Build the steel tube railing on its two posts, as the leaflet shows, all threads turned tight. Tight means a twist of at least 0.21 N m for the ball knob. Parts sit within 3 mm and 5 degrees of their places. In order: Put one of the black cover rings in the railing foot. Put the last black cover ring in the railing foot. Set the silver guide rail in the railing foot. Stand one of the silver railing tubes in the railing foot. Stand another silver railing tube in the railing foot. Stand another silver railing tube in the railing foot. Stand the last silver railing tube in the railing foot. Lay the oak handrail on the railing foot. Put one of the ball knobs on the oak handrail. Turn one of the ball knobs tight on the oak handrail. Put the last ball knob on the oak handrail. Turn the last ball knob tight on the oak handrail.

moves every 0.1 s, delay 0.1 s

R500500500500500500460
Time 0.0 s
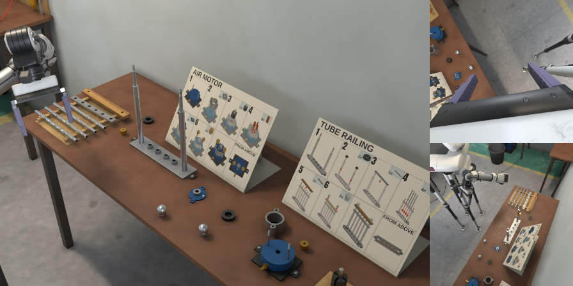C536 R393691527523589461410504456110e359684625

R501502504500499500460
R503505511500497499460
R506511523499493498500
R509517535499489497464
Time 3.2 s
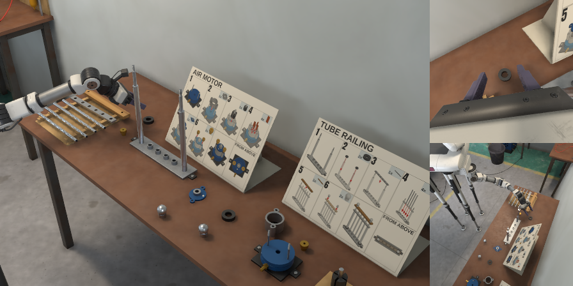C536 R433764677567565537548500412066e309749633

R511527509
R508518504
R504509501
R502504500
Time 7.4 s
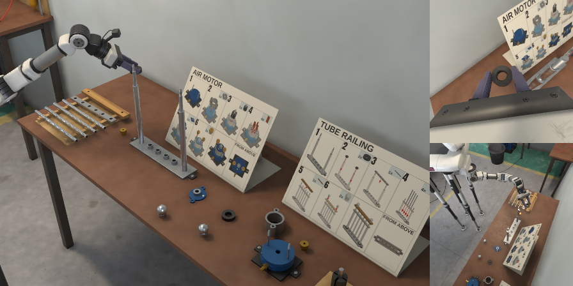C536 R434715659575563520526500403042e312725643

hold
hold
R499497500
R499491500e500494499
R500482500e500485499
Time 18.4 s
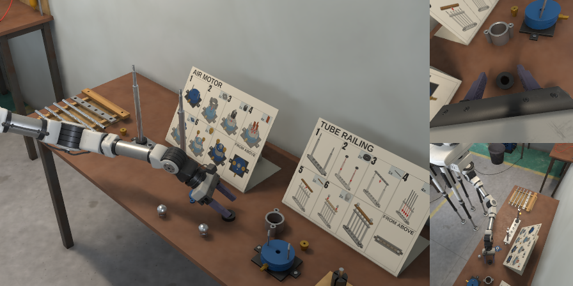C536 R514775538574564479473500404066e386734583

hold
R500500500
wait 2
R499503500
R498507499
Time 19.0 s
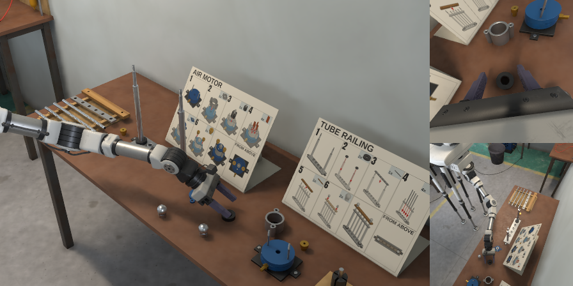C536 R514775537574564479473500404066e386734583

R497513499
R497515500
R498514500
R500510500
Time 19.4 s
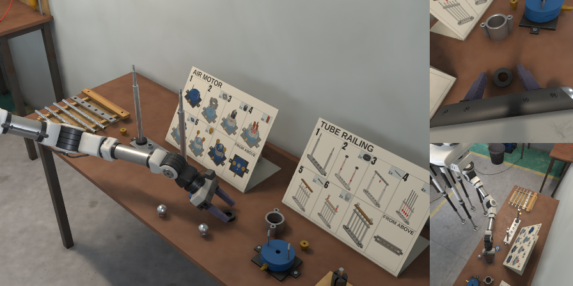C536 R513781537574564479473500404066e385737582

R500506499
hold
R500500500
R500499500500499500464
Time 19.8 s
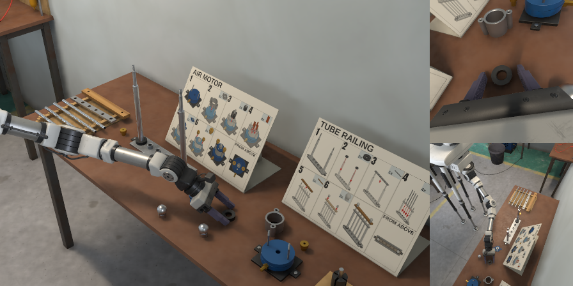C536 R513783537574564479473500404066e385737582

hold
R500500500500500500500
hold
hold
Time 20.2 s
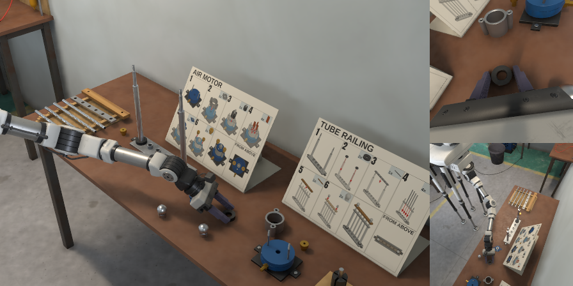C536 R513783537574564480473500404044e385737582

hold
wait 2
R500492500
R500482500
R498468502
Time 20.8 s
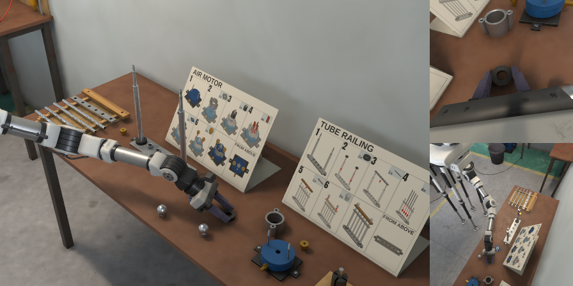C536 R513782537574564480473500404043e385737582

R494458506
R489452512
R485451517
R483451520
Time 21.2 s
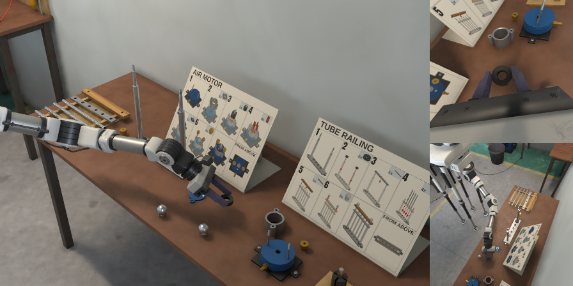C536 R510765540574564480474500404043e384734588

R483452520
R483451520500501500500
R482451520
R482451521
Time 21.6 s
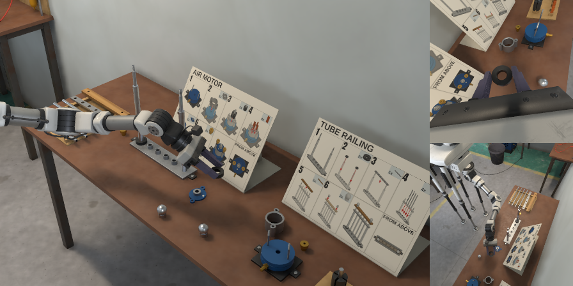C536 R502742550574564480473500404043e380728601

R483453521
R483454524
R482456526
R481458529
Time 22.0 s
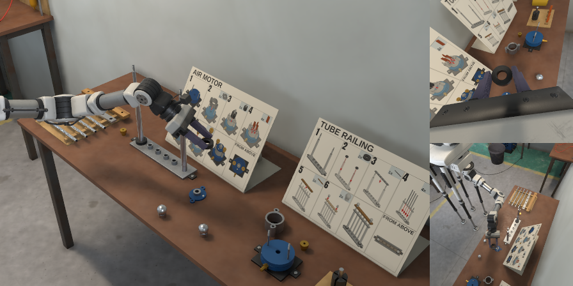C536 R496724558574564480474500404043e378722607

R481460531
R481463534
R480465536
R480467539
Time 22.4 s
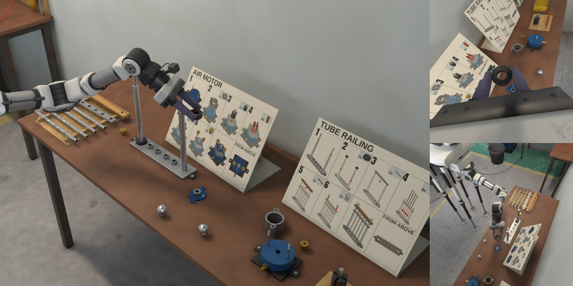C536 R488707572574564479474499404043e373715616

R480469540
R481472539
R483478534
R490494522
